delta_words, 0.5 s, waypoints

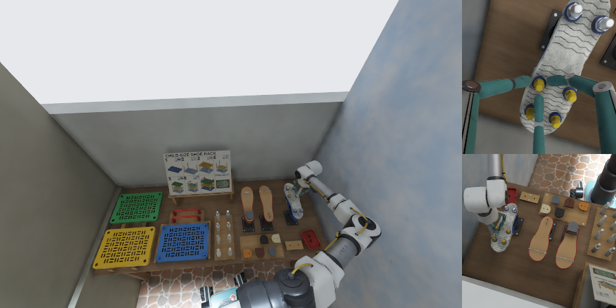R 449 1080 577, 0 100 0, -100 0 9, 26, tips 0 -19 199, 16 10 199, -17 10 199. Base. Camera 2033, 0 75 66, 100 1 0

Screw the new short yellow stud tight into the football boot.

R down 4 ccw 52 close 9t500504500i496498500m504498500 B500500500
